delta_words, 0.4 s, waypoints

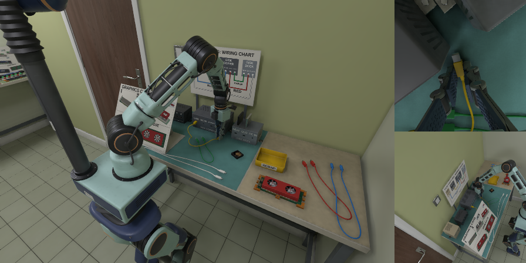R 112 655 929, 1 100 0, 60 0 -80, 13. Base. Camera 1527, -1 56 83, 100 2 0

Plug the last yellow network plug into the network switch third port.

R left 11 up 157 away 7 ccw 2 close 6 B500500500
